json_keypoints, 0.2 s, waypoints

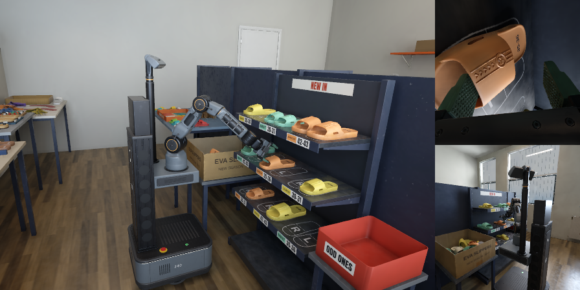R 557 -318 865, 82 -2 -57, 57 -2 82, 90. Base. Camera -403 -1671 1375, 39 88 -27, 92 -40 3
{"arm": {"points": [459.1, -314.9, 933.9, 525.6, -316.7, 819.8, 588.9, -318.5, 910.0]}, "base": [0.0, 0.0, 0.000]}

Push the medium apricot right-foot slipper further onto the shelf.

{"arm": {"points": [472.4, -315.1, 933.6, 539.2, -317.1, 819.7, 602.3, -318.9, 909.9]}}
